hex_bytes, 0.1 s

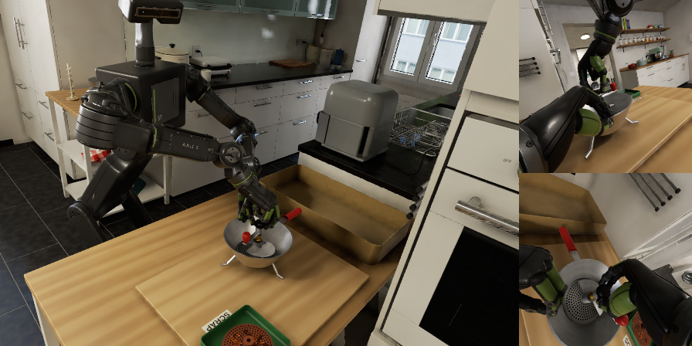R 59 556 795, -1 100 0, 99 1 -12, 21, tips 14 29 124, 25 64 125, 5 67 125, -10 40 59, -21 39 54. L 10 602 875, -18 70 -69, -42 58 69, 0, tips 17 -41 124, 24 -55 125, 8 -51 125, -10 -43 56, -22 -42 50. Base. Camera 1527, 5 45 89, 99 -10 0

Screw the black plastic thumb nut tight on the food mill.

8028078057FF80EA30EED800800800800800800800800800800800800800800800800800800800800800FFC800800800800800800800800800800800800800800800800800800
